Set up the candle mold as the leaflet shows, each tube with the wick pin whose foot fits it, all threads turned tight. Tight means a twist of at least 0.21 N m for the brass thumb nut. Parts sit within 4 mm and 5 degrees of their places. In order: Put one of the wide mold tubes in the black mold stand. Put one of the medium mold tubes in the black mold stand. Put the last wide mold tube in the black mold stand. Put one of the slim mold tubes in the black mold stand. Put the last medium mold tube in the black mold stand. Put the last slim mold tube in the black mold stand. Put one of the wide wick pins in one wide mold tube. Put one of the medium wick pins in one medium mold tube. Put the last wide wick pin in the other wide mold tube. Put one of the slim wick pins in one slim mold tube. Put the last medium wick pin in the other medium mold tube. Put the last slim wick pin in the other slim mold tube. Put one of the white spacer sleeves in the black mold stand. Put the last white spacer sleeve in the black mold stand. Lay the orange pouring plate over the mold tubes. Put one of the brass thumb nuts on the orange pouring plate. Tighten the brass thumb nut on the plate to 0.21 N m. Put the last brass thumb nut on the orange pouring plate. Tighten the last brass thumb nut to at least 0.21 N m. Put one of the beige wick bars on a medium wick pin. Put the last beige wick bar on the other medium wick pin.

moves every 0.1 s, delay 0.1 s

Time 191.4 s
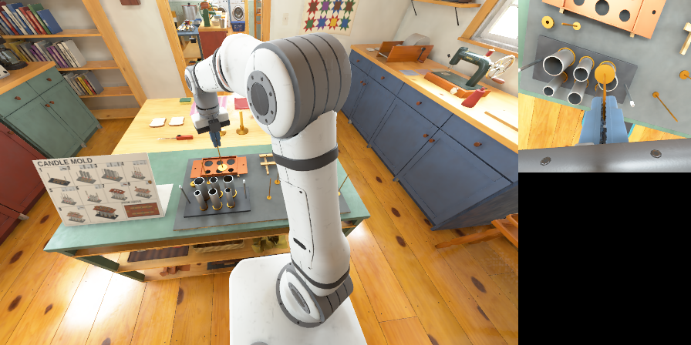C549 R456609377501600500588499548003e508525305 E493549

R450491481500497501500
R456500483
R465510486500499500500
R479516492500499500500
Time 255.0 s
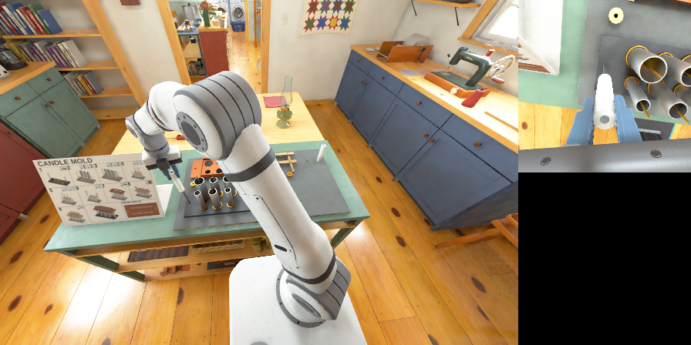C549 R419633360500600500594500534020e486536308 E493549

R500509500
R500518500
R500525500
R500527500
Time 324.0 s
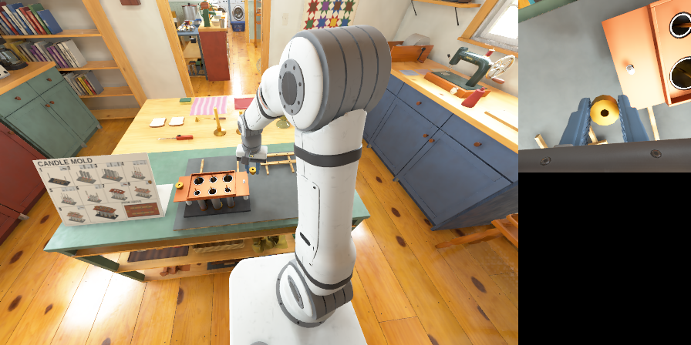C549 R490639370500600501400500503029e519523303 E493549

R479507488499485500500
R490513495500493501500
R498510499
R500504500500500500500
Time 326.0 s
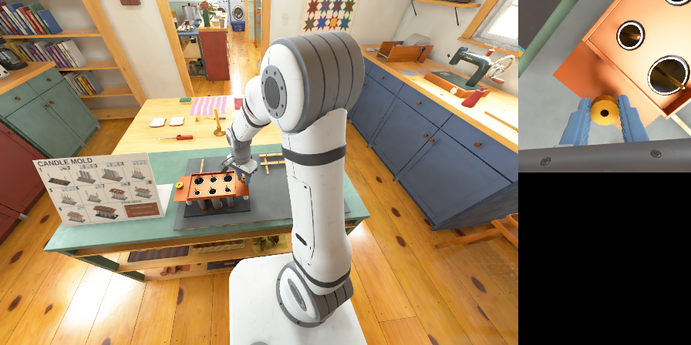C549 R484648367500600500426500567029e514525307 E493549

R501501500500560500500
R501501500500560500500
R501501500500560500500
R501501500500561500500
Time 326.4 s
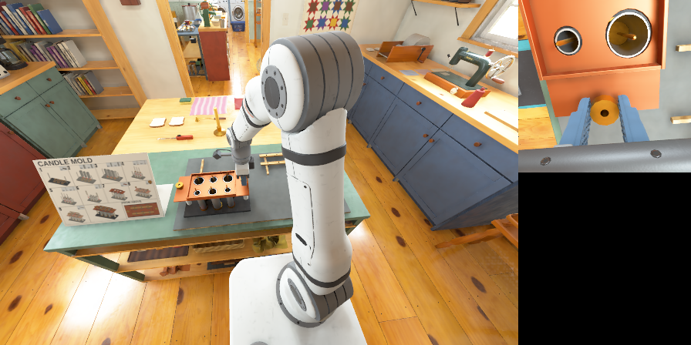C549 R484648367500600500502500600029e514525307 E493549

R501501499500561500500
R501501499500560500500
R501501499500560500500
R501501499500560500500
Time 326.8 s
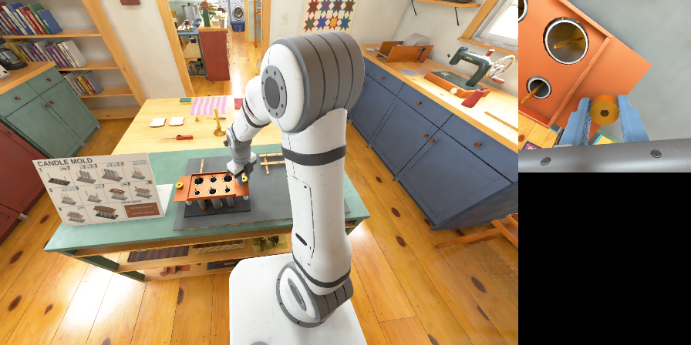C549 R484648367500600500576500564029e514525307 E493549

R500501499500561500500
R500501499500561500500
R500501499500560500500
R500501499500560500500
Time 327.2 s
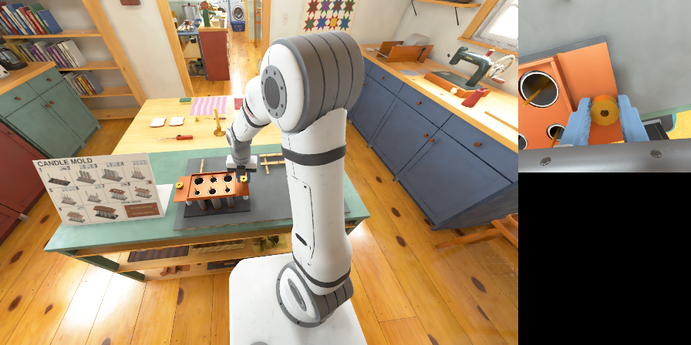C549 R484649367500600500599500484029e514525307 E493549

R500501499500560500500
R500501499500560500500
R500501499500561501500
R500501499500561501500
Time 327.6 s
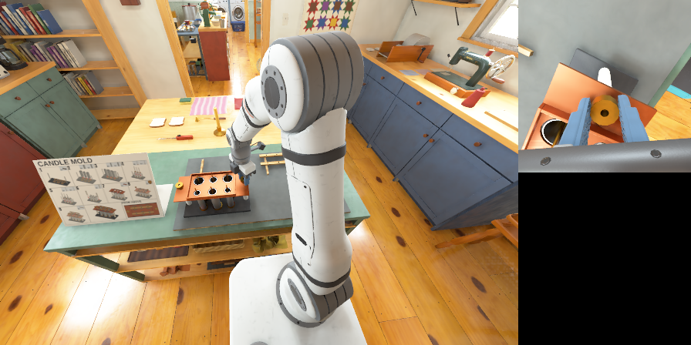C549 R484649367500600500544500410029e514525307 E493549

R500501500500560500500
R500501500500560500500
R500501500500560500500
R500500500500558500500
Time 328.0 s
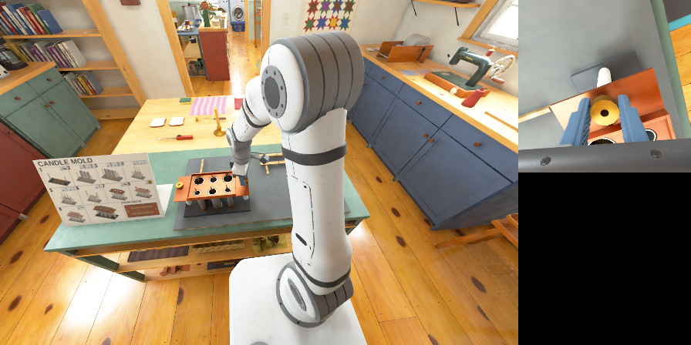C549 R484649367500600500471500404029e514525308 E493549

R500500500500545500500
R500500500500530500500
R500500500500514500500
R500500500500505500500
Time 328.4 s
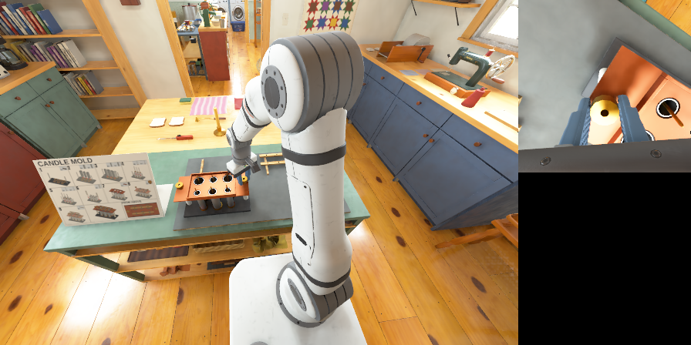C549 R484649367500600500423500436029e514525307 E493549

hold
hold
R500501500500500500510
R500501500500500500507
hold
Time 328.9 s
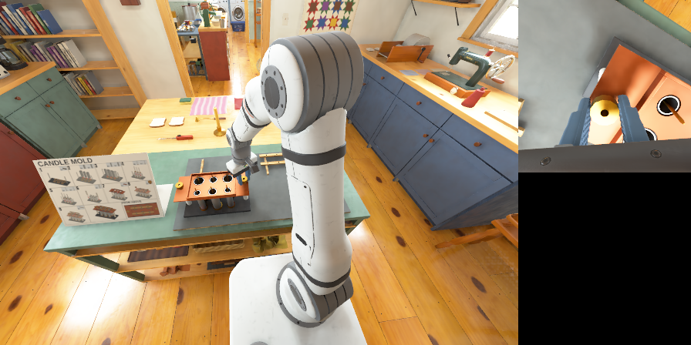C549 R484649367500600500423500437029e514525308 E493549

hold
R500500500500496500500
R500499500500475500500
R500499500500453500500
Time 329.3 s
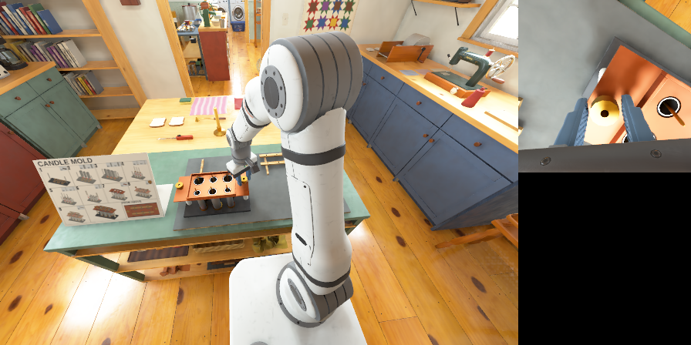C549 R484649367500600500426500432036e514525308 E493549

R500499500500441500500
R500500500500439500500
R500500500500438500500
R500500500500438500500
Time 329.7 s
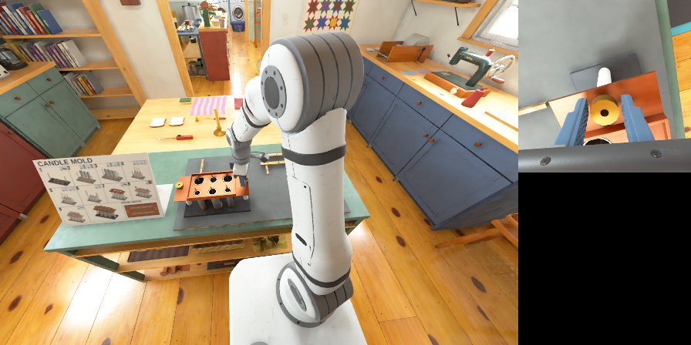C549 R484649367500600500511500401036e514525308 E493549

R500500500500439500500
R500500500500439500500
R500500500500438500500
R500499500500438500500
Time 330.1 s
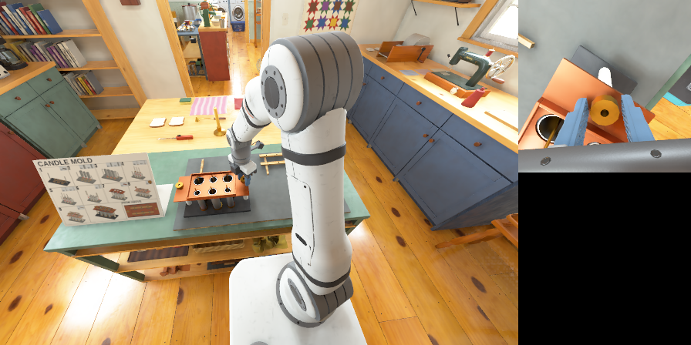C549 R484649367500600500584500446036e514525307 E493549

R500499500500439500500
R500500500500439500500
R500500500500438499500
R500500500500438499500
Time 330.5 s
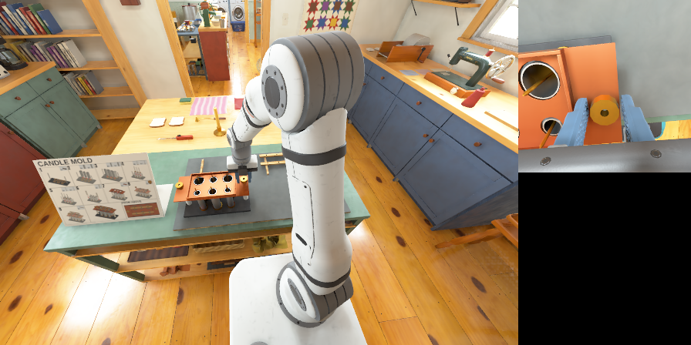C549 R484649367500600500598500519036e514525307 E493549

R500500500500439500500
R500500500500439500500
R500500499500439500500
R500499499500438500500
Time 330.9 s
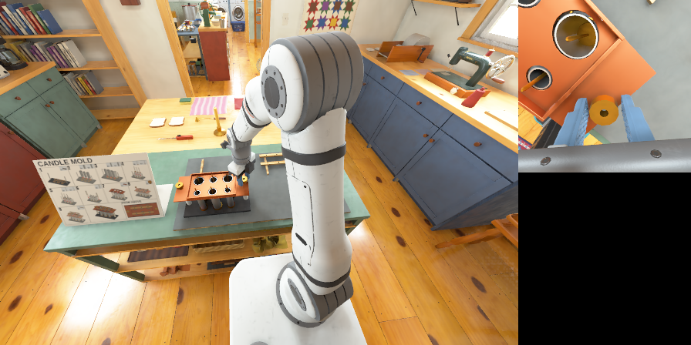C549 R484649367500600500547500588036e514525308 E493549

R500499500500438500500
R500500501501438500500
R500500500501439500500
R500500499500439500500
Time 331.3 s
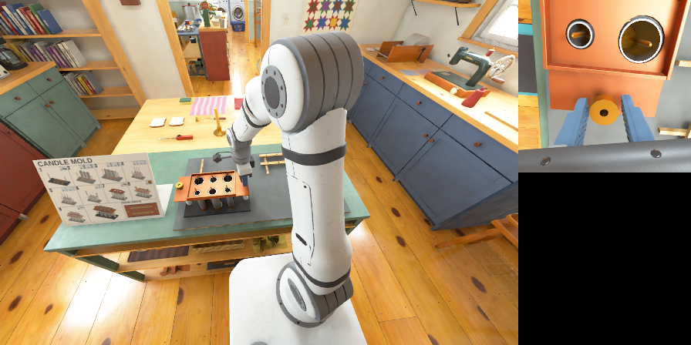C549 R484649367500600500452500588036e514525307 E493549

R501499500500439499500
R500500500500438500500
R500500500500438500500
R500500500500441500500
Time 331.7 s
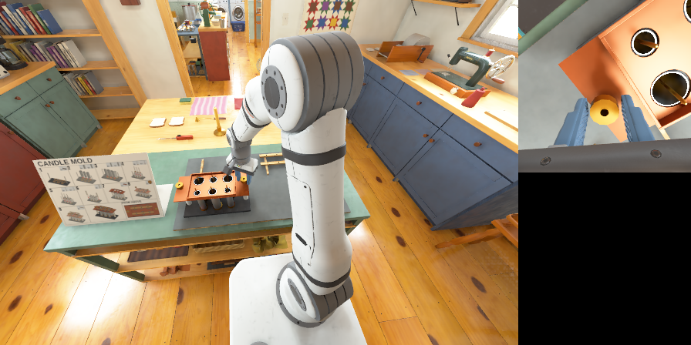C549 R484649367500600500402500518036e514525308 E493549

R500500500500455500500
R500500500500471500480
R500500500500485500500
hold
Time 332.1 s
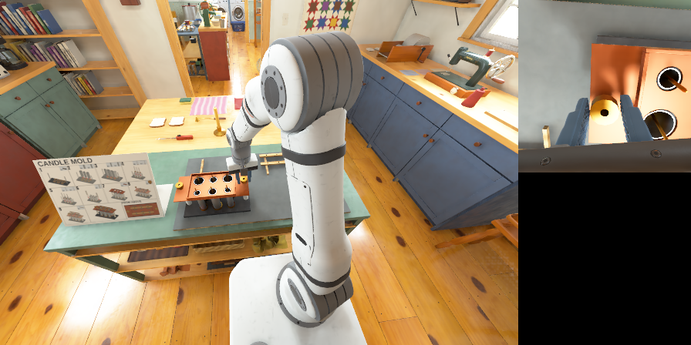C549 R484649367500600500404500471028e514525308 E493549

hold
R500500500500505500500
R500500500500525500500
R500500500500547500500
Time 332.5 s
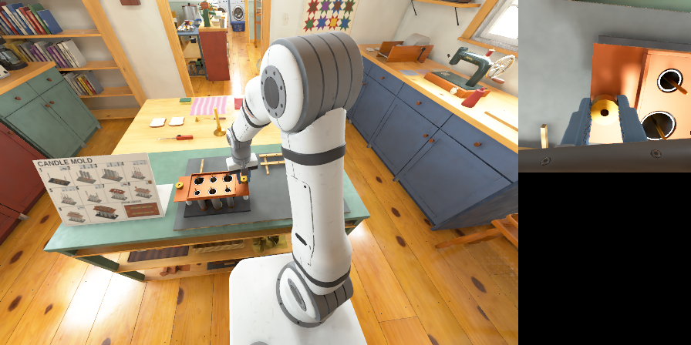C549 R484649367500600500403500476027e514525308 E493549

R500500500500559500500
R500500500500561500500
R500500500500562500500
R500500500500562500500
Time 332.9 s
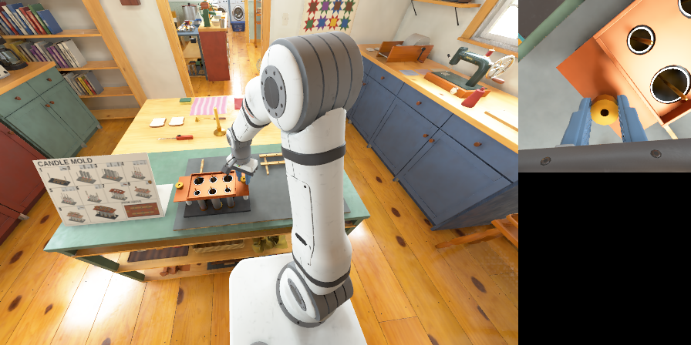C549 R484649367500600500417500555027e514525308 E493549

R500500500500562500500
R500500500500561500500
R500500500500561500500
R500500500500562500500
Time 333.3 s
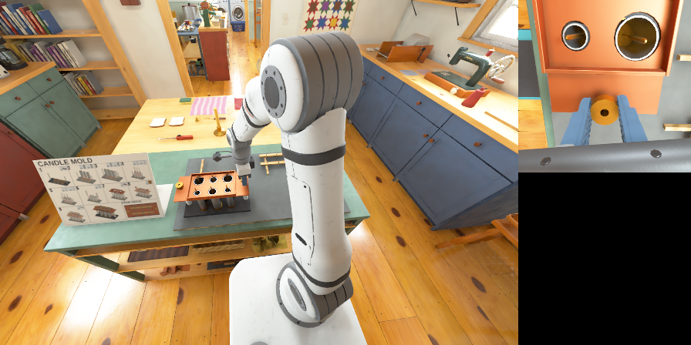C549 R484649367500600500490500599027e514525308 E493549

R500500500500562500500
R500500500500562500500
R500500500500562500500
R500500500500562500500
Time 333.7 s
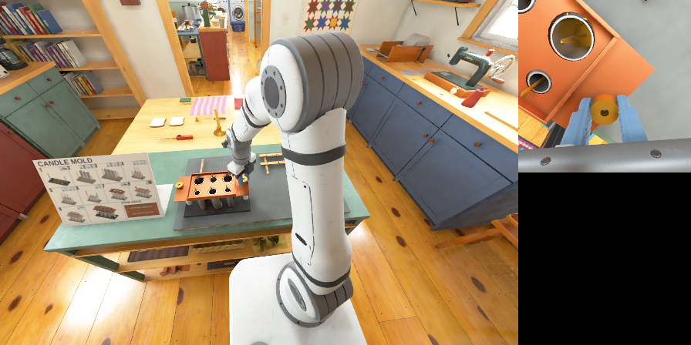C549 R484649367500600500578500563027e514525308 E493549

R500500500500561500500
R500500500500561500500
R500500500500562500500
R500500500500562500500
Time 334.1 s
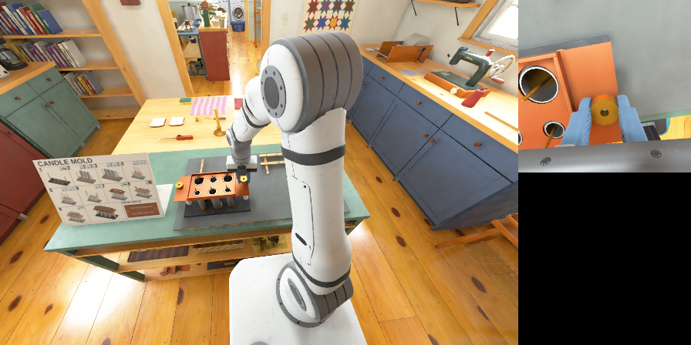C549 R484649367500600500600500491027e514525308 E493549

R500500500500562500500
R500500500500562500500
R500500500500562500500
R500500500500561500500
